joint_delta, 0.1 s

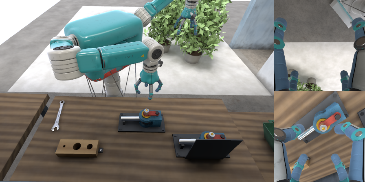R joints 104 44 -82 96 108 -86 109, 442 -97 234, 0 0 -100, 81 -59 0, 70, tips 0 -42 123, 42 0 123, 0 42 123, -42 0 123. L joints 143 100 -114 121 -57 98 -46, 309 372 349, 0 0 -100, 0 -100 0, 126, tips 0 73 123, 73 0 123, 0 -73 123, -73 0 123. Torso joints 461. Base. Camera 758 -487 727, -50 50 -70, 70 72 1

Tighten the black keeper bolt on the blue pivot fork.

done
